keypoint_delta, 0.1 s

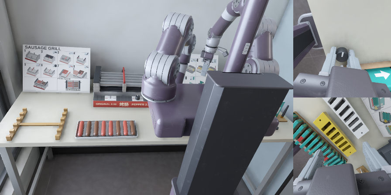R 404 510 1163, 0 100 1, 39 0 92, 94. L 178 771 877, -1 100 0, 21 0 98, 29. Base. Camera 1610, 6 53 84, 99 -10 0

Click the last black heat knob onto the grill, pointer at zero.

R500500500 L492474506500500490502500510 B500500500
